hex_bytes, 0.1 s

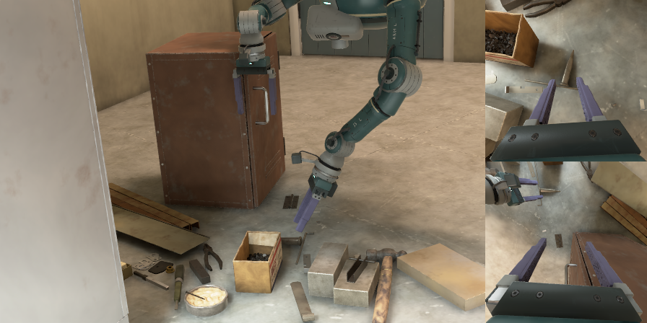R -5 521 1837, 0 100 -1, -94 1 35, 80. L 80 782 1679, -48 88 -2, -4 0 100, 42. Camera 841, -3 34 94, 100 8 0

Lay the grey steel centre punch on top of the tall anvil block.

80080080080080080000080280786681C7FE7CD7AA
